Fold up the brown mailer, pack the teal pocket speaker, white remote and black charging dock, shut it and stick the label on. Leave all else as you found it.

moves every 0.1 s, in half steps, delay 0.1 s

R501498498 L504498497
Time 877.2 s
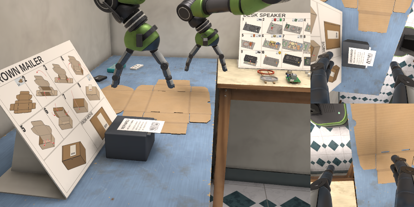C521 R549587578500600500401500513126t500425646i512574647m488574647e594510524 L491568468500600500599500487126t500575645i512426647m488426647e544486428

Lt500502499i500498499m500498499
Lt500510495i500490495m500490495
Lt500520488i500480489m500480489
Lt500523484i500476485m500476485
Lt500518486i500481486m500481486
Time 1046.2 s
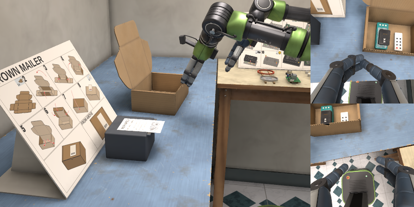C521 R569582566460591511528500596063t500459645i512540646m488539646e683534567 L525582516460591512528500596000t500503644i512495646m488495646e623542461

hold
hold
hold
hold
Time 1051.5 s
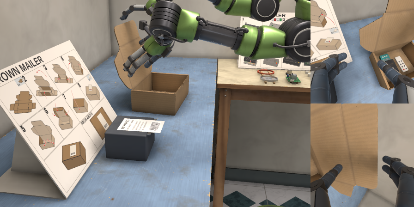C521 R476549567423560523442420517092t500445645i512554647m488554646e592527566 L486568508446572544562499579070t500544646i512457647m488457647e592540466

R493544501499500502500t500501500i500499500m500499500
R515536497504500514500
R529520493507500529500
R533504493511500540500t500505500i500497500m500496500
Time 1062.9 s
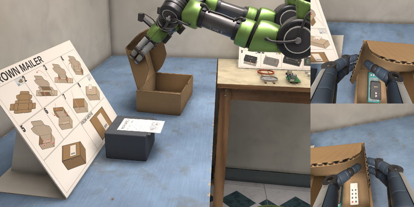C521 R499566583437576518528500596008t500491641i512515645m488516645e622540575 L484566532437576518528500596009t500511641i512486644m488484645e593540473

Rt500504499i500492498m500494498 Lt500497500i500505499m500507498
Ri500492498m500494499 Li500505499m500507498
Rt500502500i500492498m500495499 Lt500498500i500505499m500507499
Rt500502500i500492498m500495499 Lt500498500i500505499
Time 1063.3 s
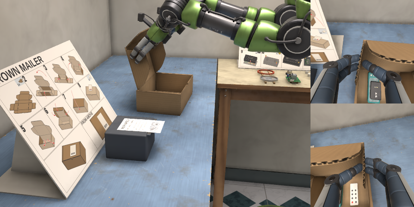C521 R498566583437575518528500596001t500494641i512513645m488512645e622540575 L484566532437576518528500596002t500507641i512489644m488488644e593540473

Rm500495498 Lt500498500i500505499m500506499
Rt500503499i500491497m500494498 Lt500497500i500505499m500506499
Rt500504499 Lt500497499m500506498
Lt500496499i500506498m500507498
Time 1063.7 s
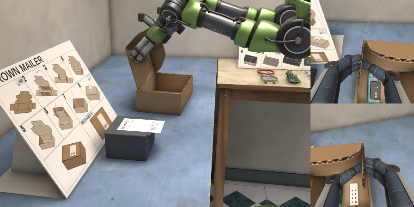C521 R498566583437575518528500596000t500495642i512512646m488511645e622540575 L484566532437576518528500596000t500506642i512490645m488489645e593540473

R508500498501500503500i500491497 L507500499501500503500i500507498
R516500495502500508500m500494498 L517502498502500508500
R529502493504500514500t500504498 L530504495504500514500t500496498
R542506489506500519500i500490496m500493498 L542506493506502519500m500508498
R550510486506500523500 L550510491506502523500t500495498
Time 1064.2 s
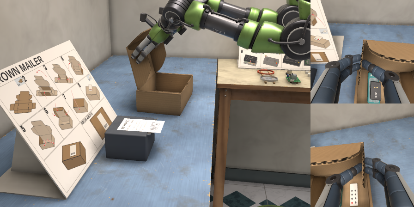C521 R501566582434572520528500596000t500495642i512512646m488511645e629541574 L486566532434572519528500596000t500506642i512490645m488490645e599541471

R553514485506500523500 L553514490507502524500
R553518485506498526500i500491497 L553518490506500526500
R551524484506498526500 L551522489506500526500
R549528485506500526500t500505498 L551528489506500526500m500508496
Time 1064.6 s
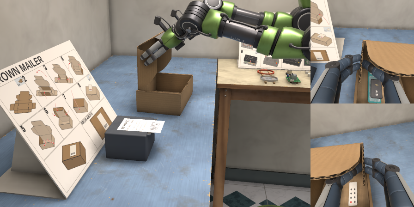C521 R510569580423560522528500596000t500495642i512511646m488511645e642543571 L495568530423560522528500596000t500506642i512490645m488490646e612542466

R549532485507500524500 L549530490507500524500
R546534486507500524500 L547534489507502524500
R543538487507500524500 L544538490507502524500
R539542487506500526500 L541542490506502526500m500507497
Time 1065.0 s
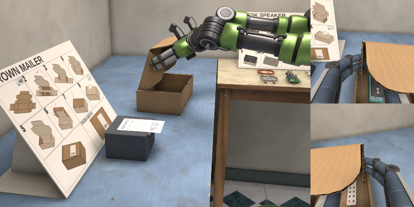C521 R516572578416549524528500596000t500495642i512512646m488511645e654542570 L501572528416549524528500596000t500506642i512490645m488490646e622542461

R538546488506500526500 L539544491506500526500
R535548489507498524500 L536548492506500526500
R530550491507498524500 L532550492506500526500
R524546493507500522500 L526546494507500522500
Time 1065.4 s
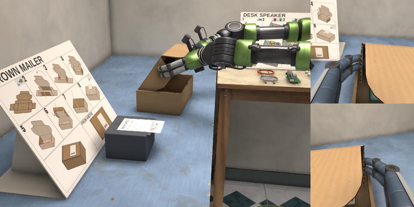C521 R522579576409534526528501596000t500495642i512512646m488510645e661541569 L508579526410534526528500596000t500506642i512490645m488490646e628541458

R519540494506500519500 L521540495504500518500
R514528496 L514528496502500513500
hold
R504508497 Li500508498m500508497
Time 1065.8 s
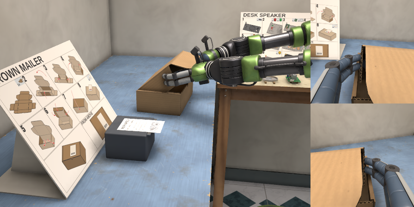C521 R524584576407525527528501596000t500495642i512512646m488510645e662541569 L510584526407525527528501596000t500506642i512490645m488490646e629541457

hold
R501504498500500500500
hold
hold
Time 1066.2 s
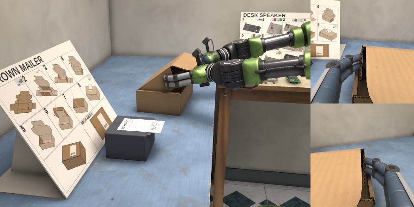C521 R524584576407525527528501596000t500495642i512511646m488510645e662541569 L510584525407525527528501596000t500506642i512490645m488491646e629541457

hold
Rt500504498i500495498m500496498
Rt500501500i500499500m500499500
Rt500499500i500501500m500501500
Rt500497500i500502500m500502500
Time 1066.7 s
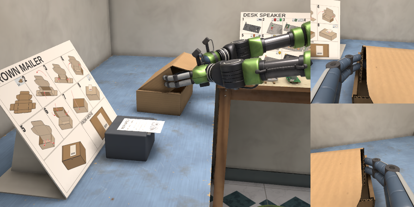C521 R524585576407525527528501596001t500495642i512513646m488512646e662541569 L510584525407525527528501596000t500506642i512490645m488491646e629541457

Rt500496500i500503500m500503500
Rt500493501i500505500m500505500
Rt500491502i500505500m500506500
Rt500491502i500505500m500505500
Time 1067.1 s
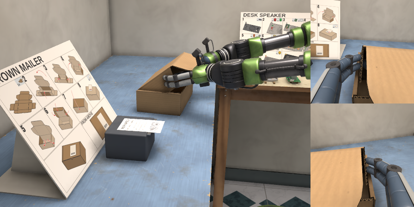C521 R524585576407525527528500596011t500489643i512517646m488517646e662541569 L510584525407525527528501596000t500506642i512490645m488491646e630541457

Rt500493502i500501500
Rm500500501
hold
hold
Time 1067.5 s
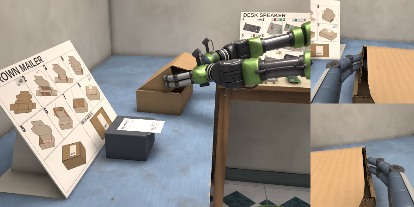C521 R524585576407525527528500596021t500481645i512519646m488520647e661541569 L510584525407525527528501596000t500506642i512491645m488491646e630541457

R506498501t500499501m500499500
R519496499
R536492496
R557488494
R580490495499500497500
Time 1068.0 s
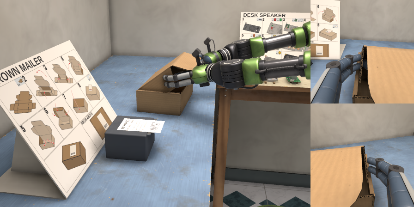C521 R528584575407525527528500596022t500480646i512519646m488519647e666540569 L510584525407525527528501596000t500506642i512491645m488491646e630541457

R603502498496502486500
R622514501493504476500
R631522504492506468500
R619516511492508468500t500495500i500505501m500505500
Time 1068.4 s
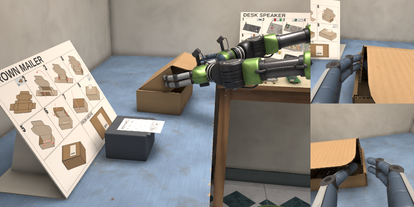C521 R547586575411536527529500596022t500480646i512519646m488519647e682535566 L510584525407525527528501596000t500506642i512491645m488491646e629541457

R574490531494512474500t500486500i500514501m500513500
R525458552495518479500t500479499i500521500m500521499
R482430572497524485500t500475500i500526500m500526500
R458418575499524488500t500473500i500527500m500527500 Lt500493497
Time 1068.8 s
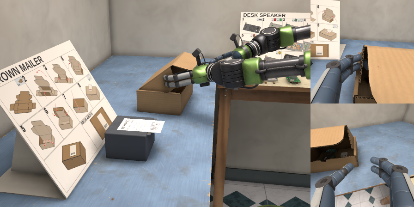C521 R555582581419548533537499593062t500460646i512539647m488539647e688531561 L510584525407525527528501596000t500506642i512491645m488491646e629541457

R446412559500514491500t500475500i500525500m500525500
R440414532501498494500t500484499
R437420498499480497500i500508499
R435424472497464501500i500503499
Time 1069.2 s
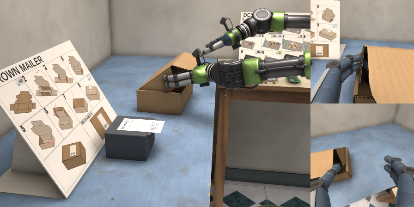C521 R546568588422552534539498592110t500436646i512563647m488563647e679535560 L510584526407525527528501596000t500506642i512491645m488491646e629541457

R432428457496456503500
R436436450497452501500
R448462452499452497500
R462490457500452491500
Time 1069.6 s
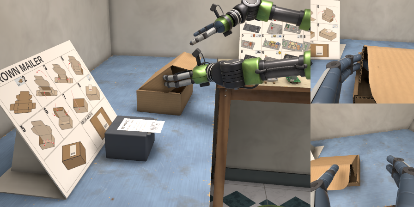C521 R536558582416551516518499598111t500435645i512564647m488563647e666540564 L510584526407525527528501596000t500506642i512491645m488491646e629541457

R472512460500452487500
R475520462500452487500
R478522461500452487500
R478524461500452487500
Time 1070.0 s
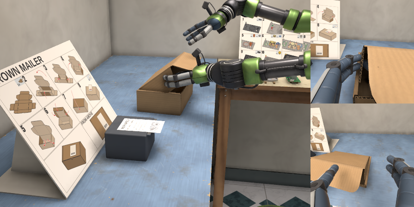C521 R531560574418557494491499600111t500435645i512564647m488563647e654542567 L510584526407525527528501596000t500506642i512491645m488491646e630541457

R478524461501452485500
R475524462501452485500
R475522462501454485500
R477520458501454485500
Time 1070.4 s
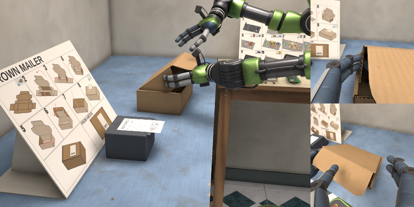C521 R527564568427563473465500594111t500435645i512564647m488563647e641542572 L510584526407525527528501596000t500506642i512491645m488491646e630541457

R481518447499452488500
R486518441501458489500t500505500i500495500m500496500
R495522454504476488500
R503522472508494486500
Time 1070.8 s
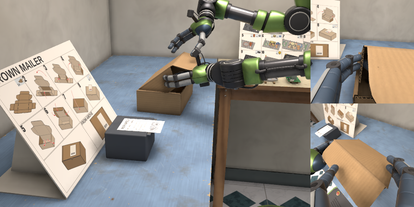C521 R524568559441568457443503582106t500438645i512561647m488562647e629541575 L510584526407525527528501596000t500506642i512491645m488491646e630541457

R508522489509506487500t500504500i500497500m500498500
R507516495507508490500t500501500i500499500m500500499
R505510498506506494500m500499500
Rt500499500
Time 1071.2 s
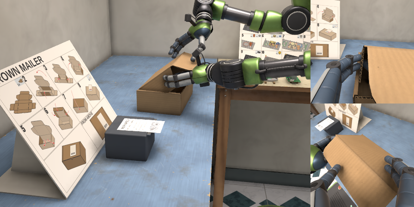C521 R525571557445574461445503583100t500441645i512558647m488559647e629541574 L510584526407525527528501596000t500506642i512491645m488491646e630541457

Rm500499500
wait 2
Rm500499500 Lt500496499i500504499m500506498
Rm500498500 Lt500499500i500501500m500501500
Lt500501500i500499500m500499500
Lt500502500i500498500m500498500
Lt500504500i500497500m500497500
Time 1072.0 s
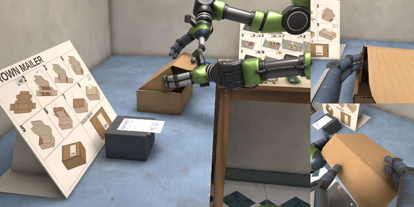C521 R525572557445574461445502583101t500441645i512558647m488559646e629541574 L510584526407525527528501596002t500508643i512489646m488489646e630541457

Lt500506500i500494500m500494500
Lt500508501i500493500m500493500
Lt500508502i500494501
Lt500506502
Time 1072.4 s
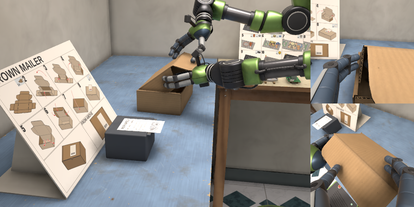C521 R525572557445574462445502583101t500441645i512558647m488559646e630541574 L510584526407525527528501596014t500515643i512484646m488483646e629541457

hold
Rm500498501 Lt500502501
hold
L505498498
L517496493
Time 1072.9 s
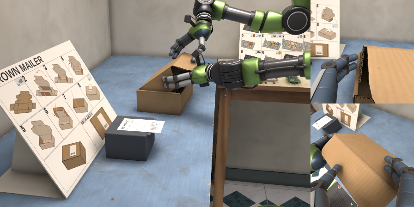C521 R525571557445574462445502583101t500441645i512558647m488559647e630541574 L510584525407525527528501596021t500520645i512481647m488481646e630541457

L534492484
L553488474
L571488461501500498500t500506500i500494500m500494500
L587494440500500496500t500514500i500486500m500486500
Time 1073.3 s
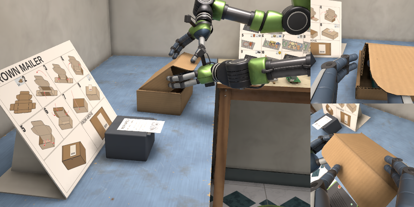C521 R525571557445574462445502583101t500441645i512558647m488558647e630541574 L517583522407525527528501596024t500521646i512480647m488480646e636539453

Rm500498500 L587502422499498493500t500522500i500478500m500478500
L560506417498490492500t500519500i500481500m500481500
L522504421499478493500
L477502429500466496500
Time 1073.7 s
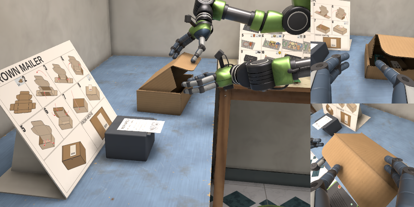C521 R525571557445574462445502583101t500441645i512558647m488559647e629541574 L527584508407530521522500598068t500543646i512458647m488458647e650534451

L445500437499460497500
L424498448500462496500
L410492468499476493500
L394486495499498486500
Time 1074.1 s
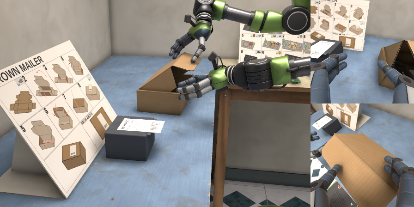C521 R525572557445574462445502583100t500441645i512558647m488558647e629541574 L514584500406533504504500600070t500544646i512457647m488457647e645536454

L380484520498520478500
L371484533496534473500
L369486537494538469500
L371484538495540468500
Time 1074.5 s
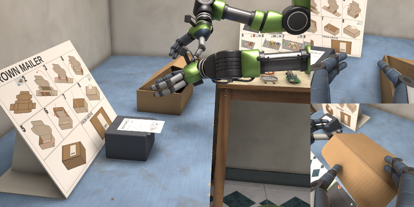C521 R525572557445574462445502583100t500441645i512558647m488558647e629541574 L494582506413546519521500598070t500544646i512457647m488457647e626542463

Rm500499500 L385488550495538468500
L420500578492534464500
L457512606489530460500
L481522628489528458500
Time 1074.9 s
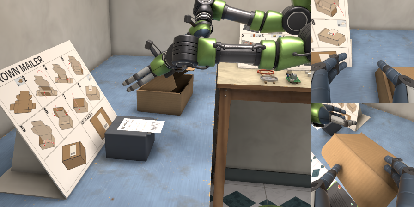C521 R525572557445574462445502583100t500441645i512558647m488558646e630541574 L481583519429563532539498592070t500544646i512457647m488457647e600542467

L491526636489524458500
L494528635490518456500
L496530631488510455500
L500532627486502454500
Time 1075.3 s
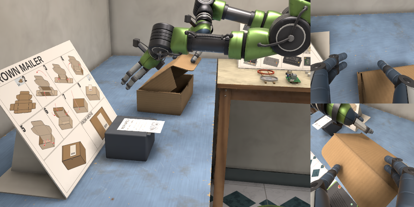C521 R525572557445574462445502583100t500441645i512558647m488558646e630541574 L480588539447578533547494588070t500544646i512457647m488457647e583537476

L503534613487496457500
L504540577
L504540539
Rm500499501 L505538512
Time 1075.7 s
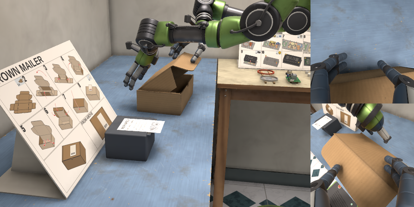C521 R525572557445574462445502583100t500441645i512558647m488558646e630541574 L481595554463589527544491589070t500544646i512457647m488457647e571530485

L502528501
L503516499500500500500
hold
hold
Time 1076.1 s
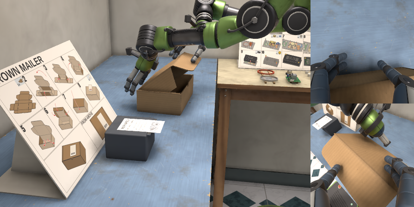C521 R525571557445574462445502583101t500441645i512558647m488559647e630541574 L481598554463589527544491590070t500544646i512457647m488457647e570529486

hold
Rm500499500 L501498498
hold
hold
L500498496
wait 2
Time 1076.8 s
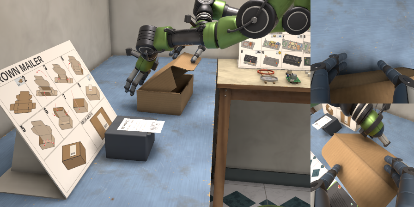C521 R525572557445574462445502583100t500441645i512558647m488558647e630541574 L481598553463589527544491590070t500544646i512457647m488457647e570529486

hold
L510498498
Rt500501500i500499500 L515498497
R502502501504502502500 L522498498
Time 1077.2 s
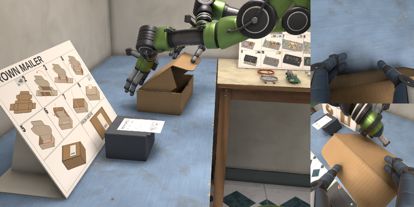C521 R525572557445574462445502583100t500441645i512558647m488558647e630541574 L482599553463589527544491590070t500544646i512457647m488457647e571530486

R504506502510502507500m500500499 L522498498
R504512502517504516500t500504500i500497500m500497500
R503518499524506524500t500510501i500493501m500494501 L510498498
R501522498527510530500t500517501i500487501m500487501
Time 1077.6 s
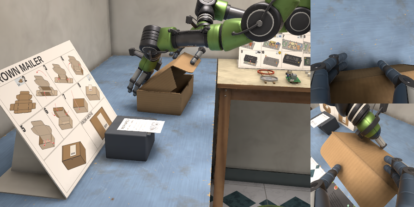C521 R525573557439573468447492584094t500444645i512555647m488556647e634542573 L484598553463589527543491590070t500544646i512457647m488457647e573531485

R496522498528514533500t500522500i500483501m500483501
R494520499525518534500t500516499i500488500m500487500
R491516500524522531500t500506500i500496500m500493500
R488514501523526528500t500499500i500503500m500497500
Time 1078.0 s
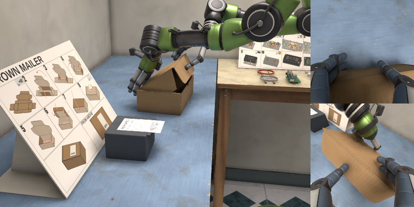C521 R524576557425565485457471586066t500460646i512541647m488546647e643543571 L484598553463589527543491590070t500544646i512457647m488457647e573531485

R487512500522528523500t500496500
R487508500517528518500t500491499i500507499m500504499
R488504498514524512500t500491500i500506499
Rt500493500m500504499
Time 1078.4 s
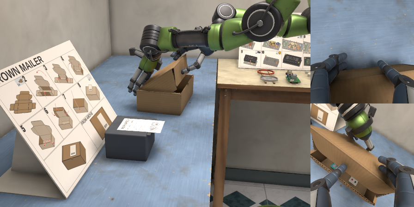C521 R522578558418557504475457587081t500450645i512548647m488548647e649542571 L484598553463589527543491590070t500544646i512457647m488457647e573531485

R494500499504510505500t500496501m500502500
Lt500501499
Rt500499500
hold
